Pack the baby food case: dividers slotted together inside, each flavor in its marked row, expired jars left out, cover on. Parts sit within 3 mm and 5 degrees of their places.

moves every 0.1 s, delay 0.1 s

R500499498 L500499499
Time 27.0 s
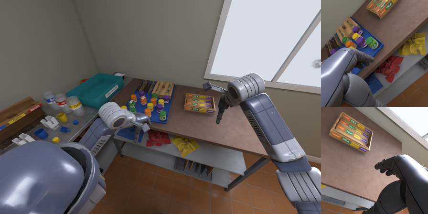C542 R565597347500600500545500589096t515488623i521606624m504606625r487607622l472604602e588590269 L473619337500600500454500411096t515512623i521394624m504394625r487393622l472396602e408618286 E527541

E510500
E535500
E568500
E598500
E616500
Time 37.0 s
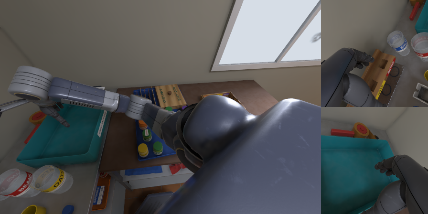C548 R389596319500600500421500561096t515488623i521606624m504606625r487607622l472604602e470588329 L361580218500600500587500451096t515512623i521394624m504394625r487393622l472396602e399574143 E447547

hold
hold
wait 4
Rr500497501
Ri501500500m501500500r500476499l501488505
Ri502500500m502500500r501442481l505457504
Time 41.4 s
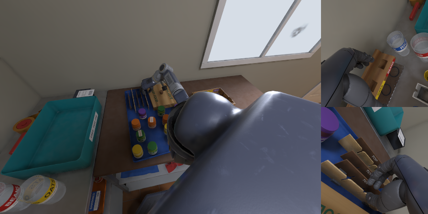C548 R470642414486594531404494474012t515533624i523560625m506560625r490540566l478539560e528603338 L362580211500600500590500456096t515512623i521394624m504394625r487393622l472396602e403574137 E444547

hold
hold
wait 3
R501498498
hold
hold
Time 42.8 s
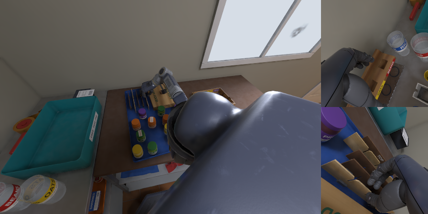C548 R469647413486594532404495474012t515533624i523560625m506560625r490540566l478539560e527606336 L362580211500600500590500456096t515512623i521394624m504394625r487393622l472396602e403574137 E444547

R501510499
R501506499
hold
hold
hold
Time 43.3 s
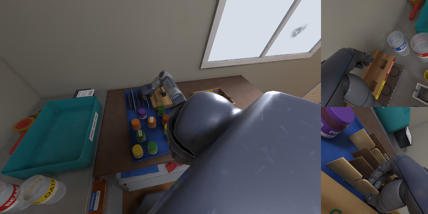C548 R469652412486594531404495474012t515533624i523560625m506560625r490540566l478539560e526607335 L362580211500600500590500456096t515512623i521394624m504394625r487393622l472396602e403574137 E444547

Rt500504500i500497500m500495500
R500500499
Rt500504500i500496500m500495499
Rt500504500i500496500m500500499
Ri500496500
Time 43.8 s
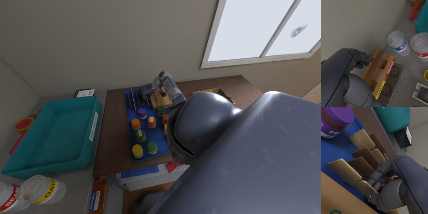C548 R469652412486594532404495474005t515537624i523557625m506556625r490540566l478539560e526607335 L362580211500600500590500456096t515512623i521394624m504394625r487393622l472396602e403574137 E444547

Rt500504500
Rt500504500i500501500m500501501
R502498500t501503499i499498499m500499500
R501490500t501510496i499493498m500495498r500500497l501500498
R501479499t502516493i498489496m499492496e506494504
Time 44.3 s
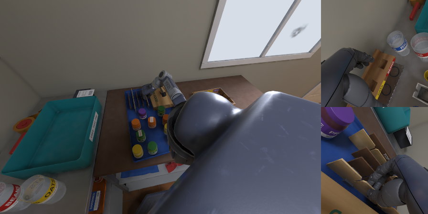C548 R469652413486594532404495474001t515541624i524557626m506557625r490540566l478539560e526607335 L362580211500600500590500456096t515512623i521394624m504394625r487393622l472396602e403574138 E444547

R506465499500501500500t502517493i498489496m499492496r500500497l501500497
R512456499500504500500t502517493i497489496m499492496r500500497
R524457500501514500500r500500497l500500498
R536466500501522500500r500500497l500500498
R546479501501524501500r500500497l500500498
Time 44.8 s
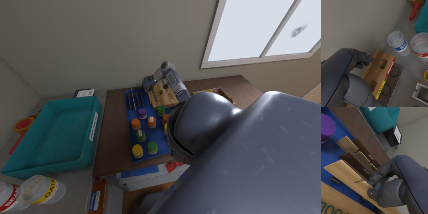C548 R475634413490594533401495483000t515542624i523554626m505556624r490540562l479540556e533605335 L362579211500600500590500456096t515512623i521394624m504394625r487393622l472396602e403574137 E444547

R551490502501522501500
R553497502501520500500r500501497l500501498e521509480
R553499502501520499500
R553500501501520499500
R553499502501519499500r499501499l500501498
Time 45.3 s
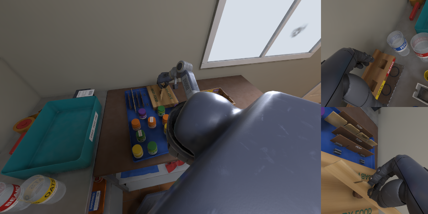C548 R503628414504593537403495525000t515542624i523554626m505556624r490541557l479540553e545611324 L362580211500600500590500456096t515512623i521394624m504394625r487393622l472396602e403574138 E444547

R553499502501519499500
R553499502501520499500
R553500502501520499500t502517493r500502499e501507491
R553499502501519499500e493508496
R553499502501519499500e491506499
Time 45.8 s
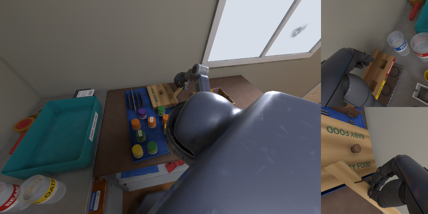C548 R533628415519592534420495559000t514542624i523554626m505556624r490542556l478541551e548615317 L362579211500600500590500456096t515512623i521394624m504394625r487393622l472396602e403574138 E444547

R553500503501520499500e494503501
R553500503501520499500e499499502
R553499503500519499500e499497505
R554499502500519498500e501495506
R552500502501520498500
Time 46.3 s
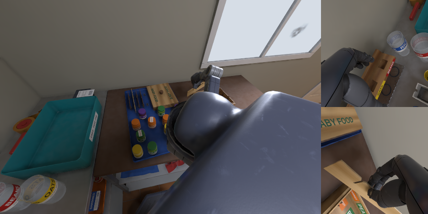C548 R563628416531592525447495584000t514542624i523554626m505556624r490543556l478541551e546616317 L362579211500600500590500456096t515512623i521394624m504394625r487393622l472396602e403574138 E444547

R550503503501520499500
R544507503501517499500
R528512501500510499500
R512515500
R503510499
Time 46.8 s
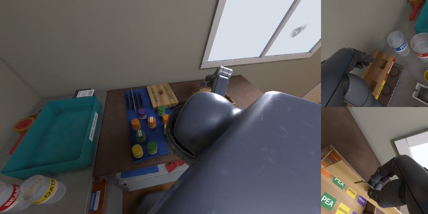C548 R587631417539591514476495597000t514542624i523554626m505556624r490543556l478541551e549612320 L362579211500600500590500456096t515512623i521394624m504394625r487393622l472396602e403574138 E444547

hold
R499499499501500499500
hold
Ri498489495m500493497
hold
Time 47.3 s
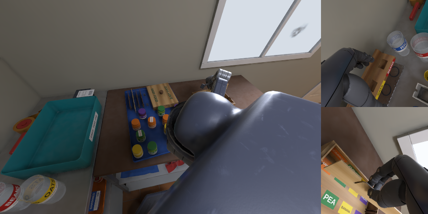C548 R588634417540591514476495597000t514542624i523554626m505556624r490543556l478541551e548613319 L362579211500600500590500456096t515512623i521394624m504394625r487393622l472396602e403574138 E444547

R500501500501501501500
R499503500502501501500
R498504499503501500500
R498504499503502500500
R499505499
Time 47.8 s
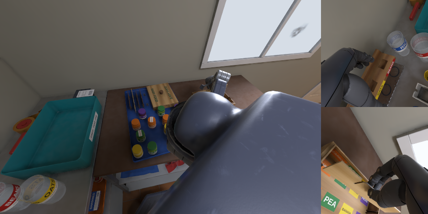C548 R587636418539590516477492597000t514542624i523554625m506556625r490543556l478541551e547615318 L362579211500600500590500456096t515512623i521394624m504394625r487393622l472396602e403574138 E444547

R500507499
R500508499
R500507499
R499505499500500501500
R499503498500500502500
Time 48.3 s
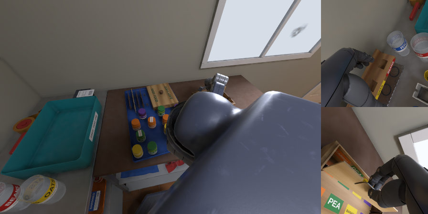C548 R587639418539590517479491597000t513542624i523553625m506556625r490543556l478541551e546616317 L362579211500600500590500456096t515512623i521394624m504394625r487393622l472396602e403574138 E444547

R500504498499500504500
R502506499498500505500
R502508500498500505500
R503510499498500504500
hold
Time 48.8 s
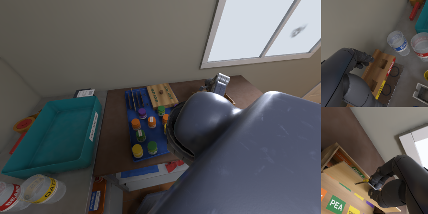C548 R587640419534592517479490597000t513542623i523553625m506556625r490543556l478541551e547615318 L362580211500600500590500456096t515512623i521394624m504394625r487393622l472396602e403574138 E444547

hold
R501500499499500501500t505516494m500492496
R500492499500500500500
R500489500
R500489499
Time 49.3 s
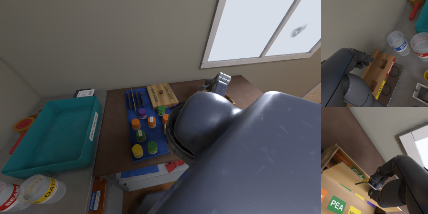C548 R586639418533593516479490597000t513542624i523553625m506556625r490543556l478541551e547614318 L361579211500600500590500456096t515512623i521394624m504394625r487393622l472396602e403574138 E444547

R500492499
hold
R501499499t506517493
hold
hold
